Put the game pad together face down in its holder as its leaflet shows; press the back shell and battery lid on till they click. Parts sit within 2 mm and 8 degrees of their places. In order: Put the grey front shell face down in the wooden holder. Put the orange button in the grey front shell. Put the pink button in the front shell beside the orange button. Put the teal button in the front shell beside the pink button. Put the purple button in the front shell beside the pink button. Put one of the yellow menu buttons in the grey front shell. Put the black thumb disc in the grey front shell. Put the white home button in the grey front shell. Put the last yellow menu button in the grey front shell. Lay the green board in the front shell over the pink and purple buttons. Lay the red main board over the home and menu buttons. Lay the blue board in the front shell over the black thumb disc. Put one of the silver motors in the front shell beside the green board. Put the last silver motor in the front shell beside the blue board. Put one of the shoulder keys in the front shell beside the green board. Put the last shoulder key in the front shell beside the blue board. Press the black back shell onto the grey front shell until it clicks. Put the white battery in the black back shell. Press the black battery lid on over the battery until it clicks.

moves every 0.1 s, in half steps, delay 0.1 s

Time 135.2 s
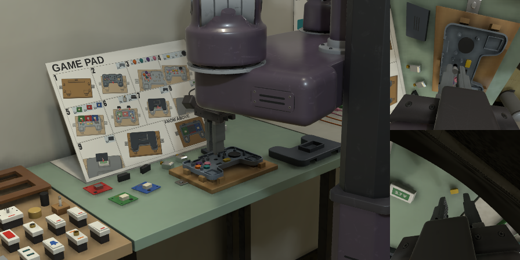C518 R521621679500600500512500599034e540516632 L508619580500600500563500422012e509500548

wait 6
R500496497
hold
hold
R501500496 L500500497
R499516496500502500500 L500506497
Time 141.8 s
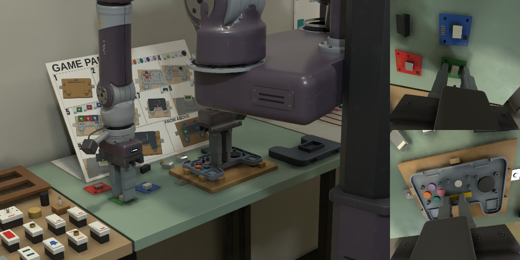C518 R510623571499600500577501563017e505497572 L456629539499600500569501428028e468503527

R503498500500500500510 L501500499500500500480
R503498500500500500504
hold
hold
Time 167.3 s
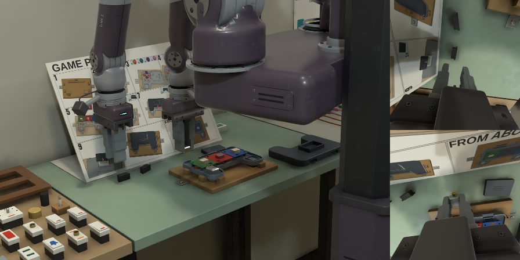C518 R489620592498600501576501564019e505495586 L451617564499600500562501421026e472499536

R612484458501502499500 L507516507
R614494457
R612500458499502499500 L500500500
R604504461499502499500
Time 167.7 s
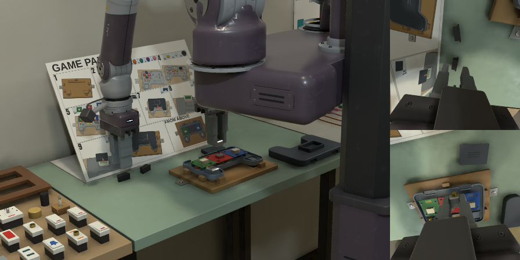C518 R511616584498600501577500564019e510489584 L453621567500600500562500421026e473503539

R580512470
R553516480 L501498499
R526510489
hold
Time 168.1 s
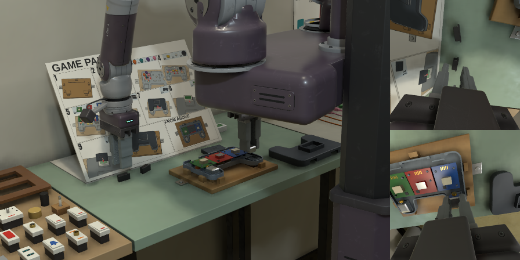C518 R528619578499600501578501563019e512495585 L453621567500600500562501421026e473504539

hold
hold
R501506499 L501516499500498500500
R501512499 L500534497
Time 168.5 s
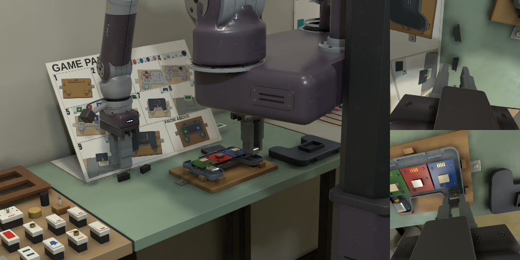C518 R529620578499600501578500563019e512495585 L453622567499600501562501421026e473504539

R500514500500502500500 L500534497500498500500
R501512499 L500522500
R503510497 L501510499
R501506499
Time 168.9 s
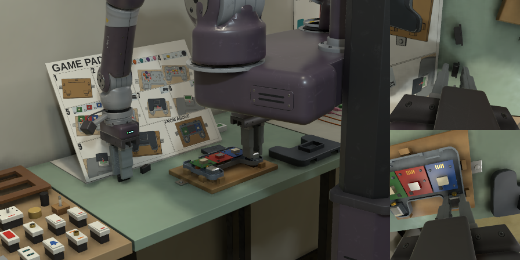C518 R529623578499600500578500562019e511499586 L452628567500600500563500422026e472509540

R501502499
hold
hold
R501498499500500500510 L500498500500500500481
R501498499500500500504
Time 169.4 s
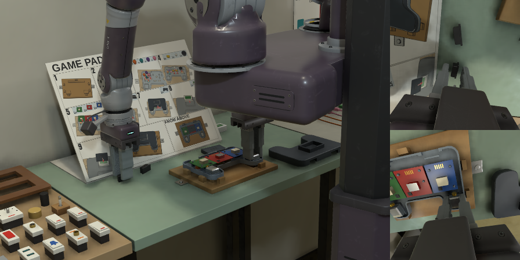C518 R529623578499600500578500562019e511500586 L452628567500600500563500422026e472510540

hold
hold
L501496499
R501486499 L501486499500500500504
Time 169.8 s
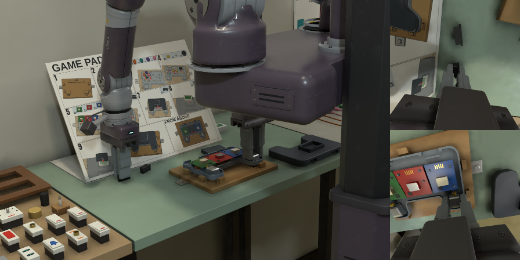C518 R529623578499600500578500562023e511500586 L452628567500600500563500422011e472510540

R504472501 L506474500
R517462517 L521464505
R533462537500498500540 L544458511
R555474563500498500540 L575464520
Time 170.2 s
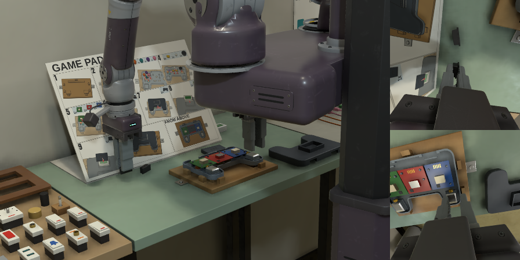C518 R531617580499600500578501563023e514494588 L455623567499600501563501422011e474505539

R574488579500498500540 L597472529
R589498578501498499510 L608482532
R599502563 L608486529
R606504529 L604490527
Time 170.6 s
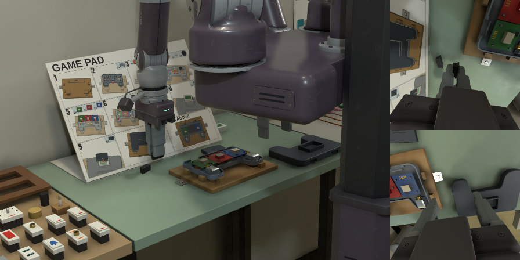C518 R548615596499600500577501564072e535491610 L475617574499600500563501422011e486499543

R603506500501498499500 L597496523
R579512487 L573504518
R550518488 L546510511
R523514492 L520510506
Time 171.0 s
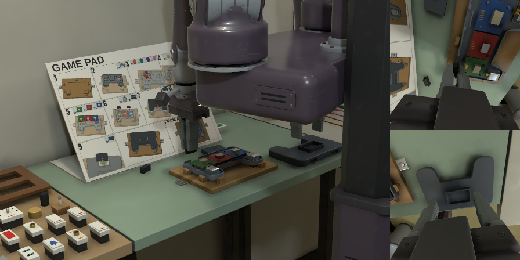C518 R567617598498600500576501565072e565494621 L493617579499600500563501422011e499498547

hold
hold
R500498497501500499500 L500498497
L503498497
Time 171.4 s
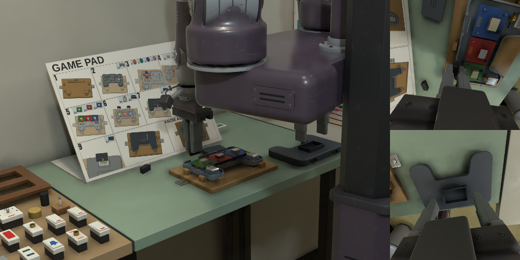C518 R569619597499600501576500565072e569497621 L495618579500600500563500422011e500499548

hold
L500500497
L500506497
L500510497
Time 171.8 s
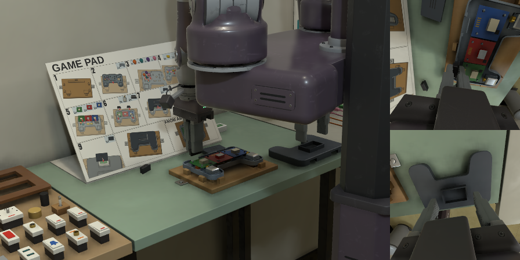C518 R569619597500600501576500565072e568497621 L495619579500600500563500422011e501499548

L500512497501502501500
L500512497
L500510497
L500508497
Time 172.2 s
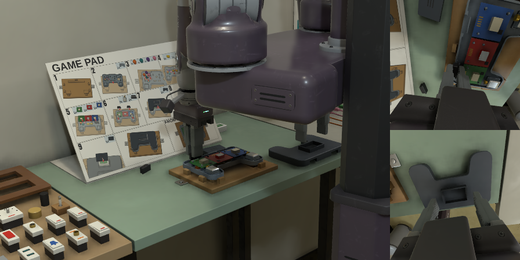C518 R569619597500600501576500565072e568497621 L495621579499600501562501422011e501501548

hold
hold
hold
L500498497500500500510
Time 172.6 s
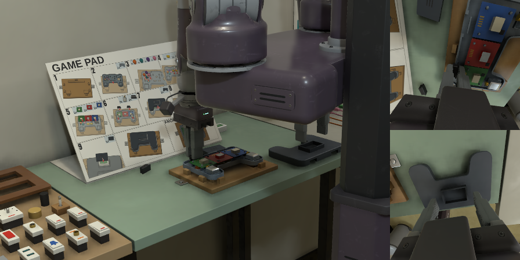C518 R569619597500600501576500565072e568497621 L495622579499600501562501422011e501502549

L500498497500500500504
hold
hold
hold
L501486499
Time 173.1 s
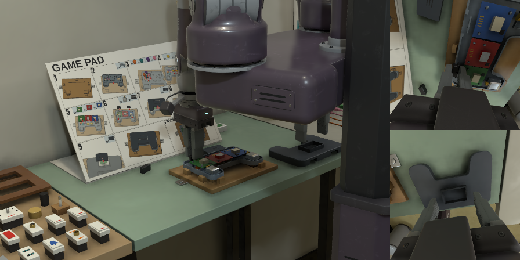C518 R569619597500600501576500565072e568497621 L495622579499600500562501422015e501502549

L497472497500498500500
L477464497500492500500
L453468498500484500511
L427484496500476500500
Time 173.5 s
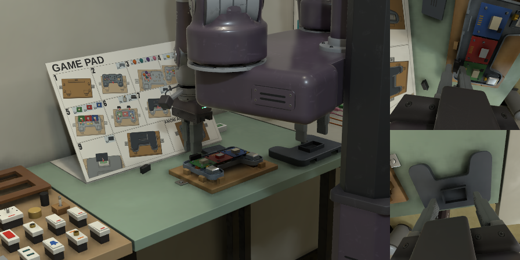C518 R569619597500600501576500565072e568497621 L493618579499600501564501423015e500498547

L407500495500470500500
L400512497500470500500
L405518497500472500500
L432522496501478501500
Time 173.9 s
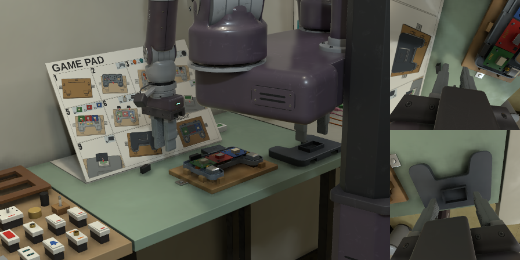C518 R569619597500600501576500565072e568497621 L475617579500600500578500437026e488499546

L459522495500486503500
L482514498500494503500
hold
hold
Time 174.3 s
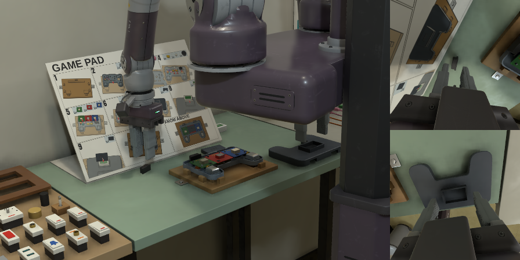C518 R569619597500600501576500565072e569497621 L464621578500600500585500447026e481505545

L500498497
L500502497
L499518496
L499532496501498499500
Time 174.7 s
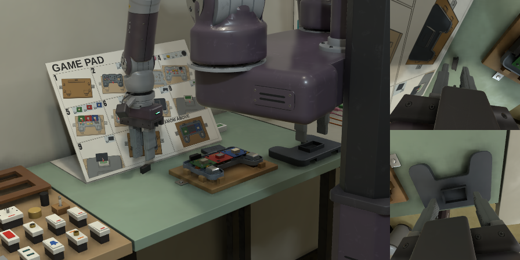C518 R569619597500600501576500565072e568497621 L464622578499600500585501447026e481505545

L500532497
L501522499
hold
L500502497500500500481
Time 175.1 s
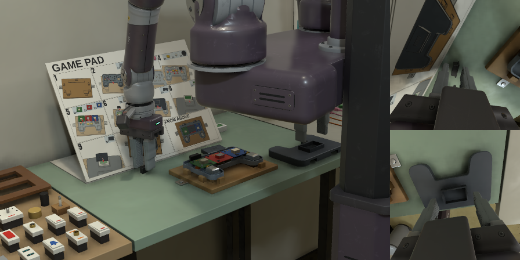C518 R569619597500600501576500565072e568497621 L464628578500600501585500447026e480511546

hold
hold
hold
L501496499
L501486499
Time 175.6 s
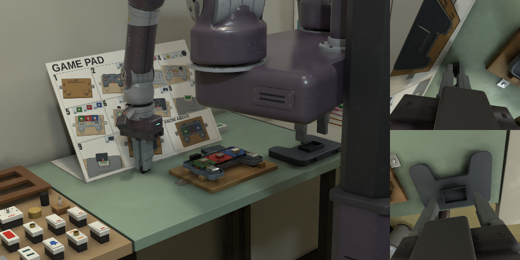C518 R569619597500600501576500565072e568497621 L464628578500600500585500447011e480511546

L504474499501502501504
L523462503500506500500
L548456512500512500500
L582464521500518500500
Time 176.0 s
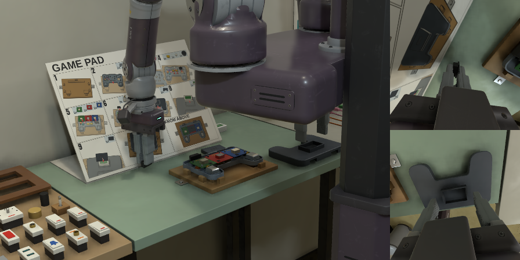C518 R569619597500600501576500565072e568497621 L466624579499600501584501446011e482506546

L604474527499522499500
L615482530499524499500
L615486533500524497500
L613490530501522499500
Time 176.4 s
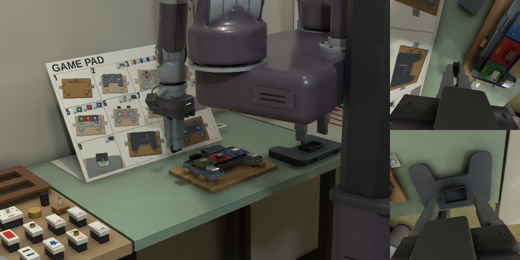C518 R569619597500600501576500565072e568497621 L486618585499600500575501434011e496501549

L606496529501522499500
L583504520500516497500
L555512514500510497500
L525510506
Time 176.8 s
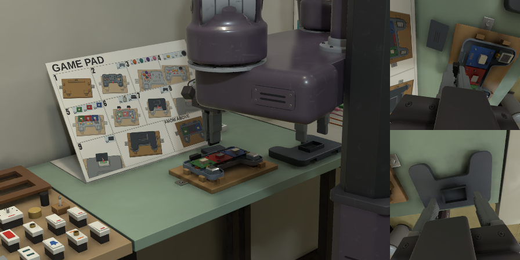C518 R569619597500600501576500565072e568497621 L508617591499600500564501423011e510502552

hold
hold
hold
R500518497 L501504499
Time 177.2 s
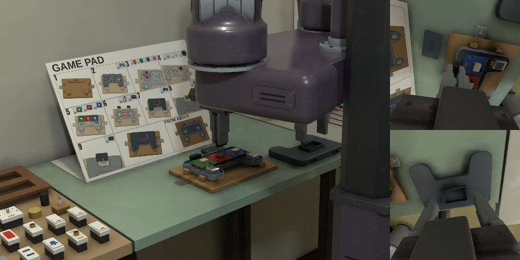C518 R569619597500600501576500565072e568497621 L511618592500600501563501422011e511503553

R501534499 L501512499
R500532500 L500514497
R499522499 L499512499
R499510496 L500510497
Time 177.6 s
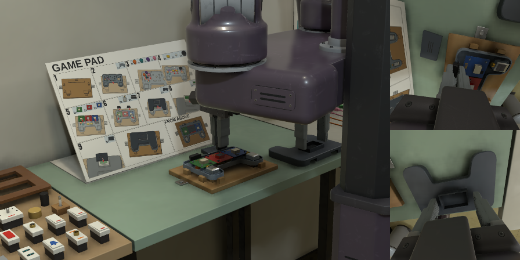C518 R569624597500600501576500565072e568503623 L511620592500600501563500422011e511505553

L500506497
L500502497
hold
hold
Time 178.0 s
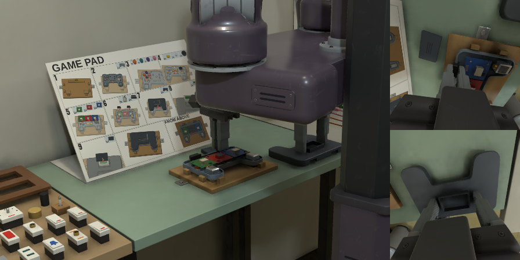C518 R569626597500600501576500565072e568504623 L511622592500600501563501422011e511507554

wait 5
R500498497500500500477 L501498499500502500510
L501498499500502500504
hold
hold
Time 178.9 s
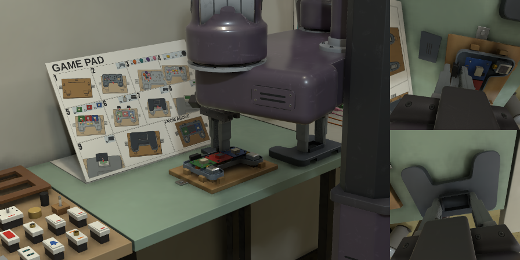C518 R569626597500600501576500565057e568504623 L511622592500600501562500422021e511507554

hold
hold
R499492499 L500492497
R500480497 L500478497
R494468503500486500500 L486464488500486500500
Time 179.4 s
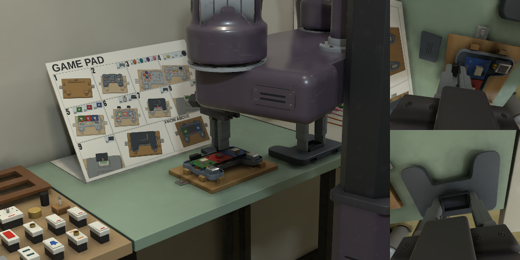C518 R569625597500600501576500565057e568504623 L511621592500600501562500422015e511506553

R483456517500460500500 L461456474500462500500e476460476
R468458533500432500500 L429460455500436500540
R452470549500410500500 L402472442500416500540
R438482551501398501500 L387486431499404501540
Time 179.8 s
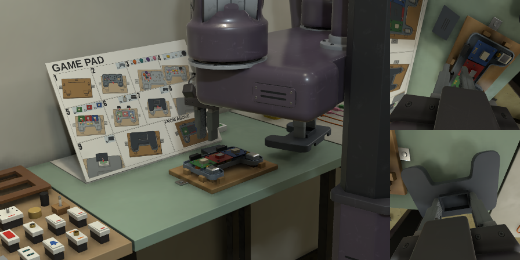C518 R564617602500600501548500588057e562494621 L500613586500600501585501447038e506498549

R426488538501396501500 L381490429499402501518
R419490511501396501500 L384492429499402501500
R420490483501394501500 L387494429499402501500
R424492459499394501500 L402502436499418501500
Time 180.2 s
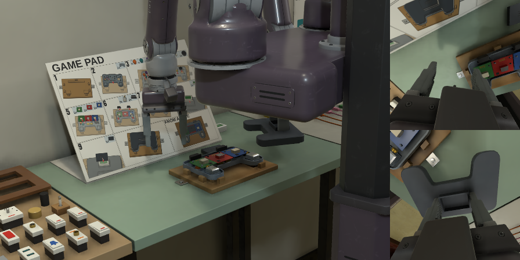C518 R547614608500600501472499596057e546488617 L476611571500600501599500516072e490493542

R429492446499394501500 L429510452499444501500
R432492444500394503500 L458514471499468501500
R433492442500396503500 L482506487499486501500
R435494441499396501500 L496500496
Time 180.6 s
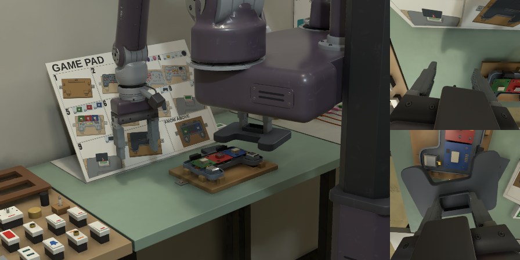C518 R531613597500600501412499547057e528487604 L462613563500600501586500551072e479493536

R433494439499394501500
R435494441499394501500
R435496444499396501500
R443504449497414500500
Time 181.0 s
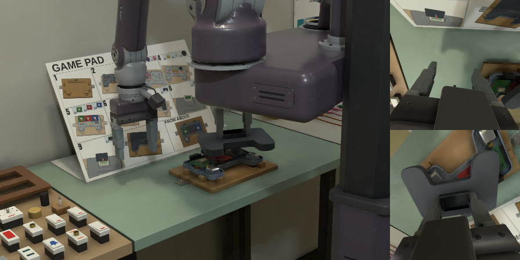C518 R517612585500600501404500471057e515485587 L462613563500600500586500552072e479494536

R458512462497442500500
R475512477499468501500
hold
hold
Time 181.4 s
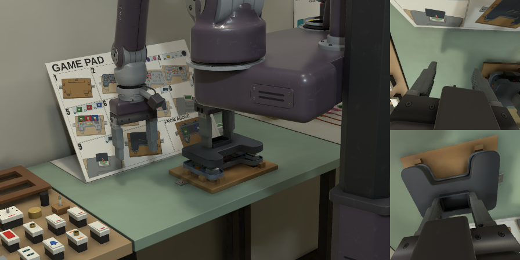C518 R508614578500600500422500437057e509487577 L462613563500600500586500551072e479494536

R503498500
hold
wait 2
R503500500
hold
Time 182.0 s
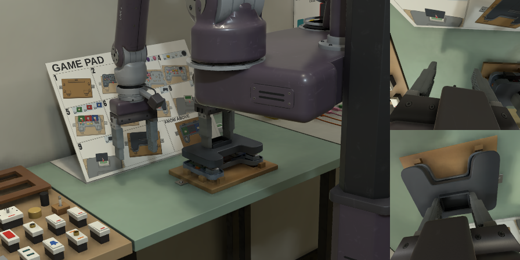C518 R508614578499600500422500437057e509487577 L462613563500600500586500551072e479494536

hold
hold
R500502500
R500508500
R500512500
